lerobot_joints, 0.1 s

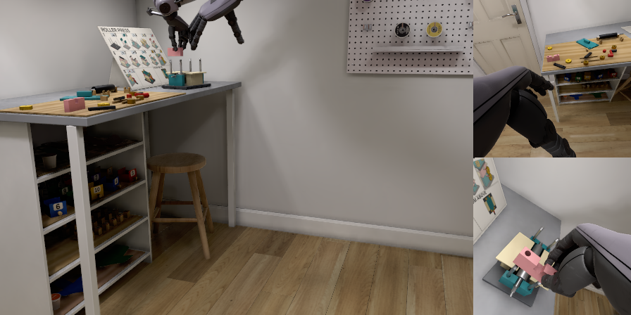R joints -15 44 86 17 -96 132, 234 -640 977, 0 0 -100, -67 -74 0, 11, tips 15 33 124, 22 60 125, 5 58 126, -12 43 56, -28 40 51. L joints -55 14 135 38 -46 -8, 159 199 1003, -11 -40 -91, -98 21 3, 96, tips 15 12 123, 26 -105 124, 5 -106 125, -16 -106 122, -40 -102 103. Torso joints 767. Base. Camera 300 1420 998, -15 -96 -24, -99 15 -1
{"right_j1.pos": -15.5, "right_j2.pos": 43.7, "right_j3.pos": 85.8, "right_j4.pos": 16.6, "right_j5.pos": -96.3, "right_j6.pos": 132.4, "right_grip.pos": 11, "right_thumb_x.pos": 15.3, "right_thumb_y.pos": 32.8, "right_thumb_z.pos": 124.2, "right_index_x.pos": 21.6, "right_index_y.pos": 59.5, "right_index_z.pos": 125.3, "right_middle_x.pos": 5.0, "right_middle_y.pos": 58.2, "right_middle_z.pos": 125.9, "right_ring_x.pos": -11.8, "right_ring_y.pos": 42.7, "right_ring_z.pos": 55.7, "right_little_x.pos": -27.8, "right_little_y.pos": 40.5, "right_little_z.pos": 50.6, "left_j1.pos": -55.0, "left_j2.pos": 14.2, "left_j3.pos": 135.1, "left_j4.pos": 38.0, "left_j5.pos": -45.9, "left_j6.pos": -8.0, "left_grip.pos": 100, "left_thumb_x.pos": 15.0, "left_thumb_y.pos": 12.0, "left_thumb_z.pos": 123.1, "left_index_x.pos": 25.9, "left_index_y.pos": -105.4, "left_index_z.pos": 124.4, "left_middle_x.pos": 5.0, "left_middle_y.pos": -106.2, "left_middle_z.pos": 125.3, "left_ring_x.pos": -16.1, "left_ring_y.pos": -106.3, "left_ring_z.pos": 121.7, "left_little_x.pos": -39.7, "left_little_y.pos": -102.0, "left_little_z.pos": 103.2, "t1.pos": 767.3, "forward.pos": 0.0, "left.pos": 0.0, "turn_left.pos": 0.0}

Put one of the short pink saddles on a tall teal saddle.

{"right_j1.pos": -14.5, "right_j2.pos": 42.7, "right_j3.pos": 84.2, "right_j4.pos": 15.4, "right_j5.pos": -95.8, "right_j6.pos": 131.9, "right_grip.pos": 0, "right_thumb_x.pos": 17.2, "right_thumb_y.pos": 54.2, "right_thumb_z.pos": 116.4, "right_index_x.pos": 20.5, "right_index_y.pos": 49.2, "right_index_z.pos": 121.7, "right_middle_x.pos": 5.0, "right_middle_y.pos": 46.2, "right_middle_z.pos": 120.5, "right_ring_x.pos": -11.7, "right_ring_y.pos": 42.8, "right_ring_z.pos": 55.6, "right_little_x.pos": -27.5, "right_little_y.pos": 40.1, "right_little_z.pos": 50.8, "left_j1.pos": -54.9, "left_j2.pos": 14.2, "left_j3.pos": 135.1, "left_j4.pos": 38.0, "left_j5.pos": -46.0, "left_j6.pos": -8.0, "left_grip.pos": 100, "left_thumb_x.pos": 15.0, "left_thumb_y.pos": 11.9, "left_thumb_z.pos": 123.1, "left_index_x.pos": 25.9, "left_index_y.pos": -105.4, "left_index_z.pos": 124.4, "left_middle_x.pos": 5.0, "left_middle_y.pos": -106.2, "left_middle_z.pos": 125.3, "left_ring_x.pos": -16.1, "left_ring_y.pos": -106.3, "left_ring_z.pos": 121.7, "left_little_x.pos": -39.7, "left_little_y.pos": -102.0, "left_little_z.pos": 103.2, "t1.pos": 767.4, "forward.pos": -0.1, "left.pos": -0.1, "turn_left.pos": 0.0}
